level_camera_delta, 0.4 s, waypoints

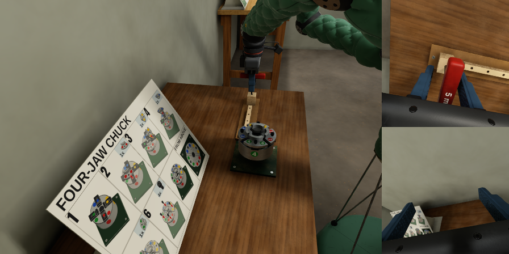R 176 109 997, -94 29 -15, -3 37 93, 110. L 191 507 886, 3 100 -2, -27 -1 -96, 40. Camera 1416, -5 61 79, 100 8 0

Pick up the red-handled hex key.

R500499499500500500500 L500511499501501501500
